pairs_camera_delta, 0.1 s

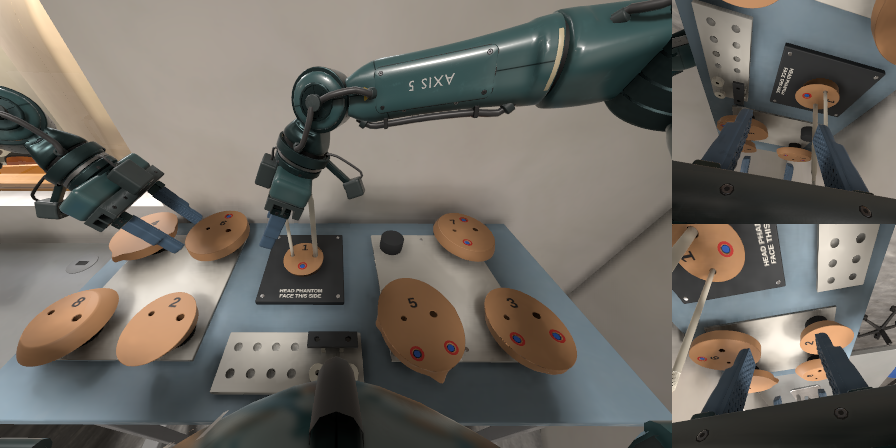R -107 3 373, -46 69 56, 6 65 -75, 60. L -251 9 370, 58 60 55, -4 -65 76, 60. Base. Head 0 40. Camera 459, 0 -76 -64

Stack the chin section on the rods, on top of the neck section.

R: position x=-32 y=+45 z=-5 rotation rx=+0.0 ry=+1.3 rz=-1.5 | L: position x=-34 y=+44 z=-4 rotation rx=-0.5 ry=-0.3 rz=+1.1 | base forward=+0 left=+0 turn_left=+0.0
